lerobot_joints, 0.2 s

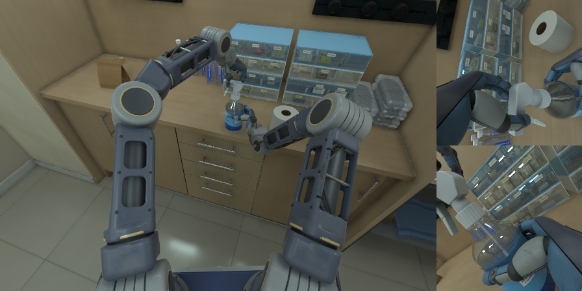R joints 28 60 30 102 146 58 -100, 868 -90 90, 56 83 0, 83 -56 0, 70, tips 12 -2 104, 17 80 106, 4 80 106, -11 80 102. L joints 12 60 73 55 -56 54 -27, 874 -79 219, 26 15 -95, -49 87 0, 39, tips 14 -13 104, 20 -65 106, 5 -65 105, -8 -34 55. Torso joints 499. Camera 143 -2 633, 69 -2 -72, -2 -100 0
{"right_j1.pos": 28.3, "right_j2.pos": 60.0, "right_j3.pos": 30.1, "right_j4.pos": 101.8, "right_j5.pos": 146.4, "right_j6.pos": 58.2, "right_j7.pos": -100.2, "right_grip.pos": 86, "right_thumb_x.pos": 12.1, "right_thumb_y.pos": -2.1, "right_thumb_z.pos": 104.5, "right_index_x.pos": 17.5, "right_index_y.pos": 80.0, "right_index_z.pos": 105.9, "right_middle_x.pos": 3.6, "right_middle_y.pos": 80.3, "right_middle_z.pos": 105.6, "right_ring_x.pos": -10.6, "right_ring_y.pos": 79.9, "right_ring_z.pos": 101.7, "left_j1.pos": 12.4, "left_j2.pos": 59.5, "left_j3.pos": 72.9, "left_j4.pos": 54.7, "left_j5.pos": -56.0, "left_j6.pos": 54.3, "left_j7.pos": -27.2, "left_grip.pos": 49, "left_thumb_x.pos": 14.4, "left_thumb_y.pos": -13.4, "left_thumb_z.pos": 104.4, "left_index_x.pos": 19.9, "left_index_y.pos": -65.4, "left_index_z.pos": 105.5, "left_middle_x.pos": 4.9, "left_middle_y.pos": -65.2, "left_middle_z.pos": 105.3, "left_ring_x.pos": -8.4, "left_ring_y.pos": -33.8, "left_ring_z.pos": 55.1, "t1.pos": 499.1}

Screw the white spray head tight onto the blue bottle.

{"right_j1.pos": 28.3, "right_j2.pos": 60.1, "right_j3.pos": 30.1, "right_j4.pos": 101.7, "right_j5.pos": 146.3, "right_j6.pos": 58.2, "right_j7.pos": -100.1, "right_grip.pos": 68, "right_thumb_x.pos": 13.1, "right_thumb_y.pos": 40.9, "right_thumb_z.pos": 99.5, "right_index_x.pos": 17.0, "right_index_y.pos": 53.5, "right_index_z.pos": 105.6, "right_middle_x.pos": 3.6, "right_middle_y.pos": 66.3, "right_middle_z.pos": 104.6, "right_ring_x.pos": -10.1, "right_ring_y.pos": 72.1, "right_ring_z.pos": 102.0, "left_j1.pos": 12.9, "left_j2.pos": 61.6, "left_j3.pos": 76.1, "left_j4.pos": 53.0, "left_j5.pos": -54.3, "left_j6.pos": 55.8, "left_j7.pos": -37.7, "left_grip.pos": 50, "left_thumb_x.pos": 12.6, "left_thumb_y.pos": -12.8, "left_thumb_z.pos": 104.3, "left_index_x.pos": 20.0, "left_index_y.pos": -66.0, "left_index_z.pos": 105.5, "left_middle_x.pos": 4.9, "left_middle_y.pos": -66.0, "left_middle_z.pos": 105.6, "left_ring_x.pos": -8.4, "left_ring_y.pos": -33.9, "left_ring_z.pos": 55.0, "t1.pos": 499.0}
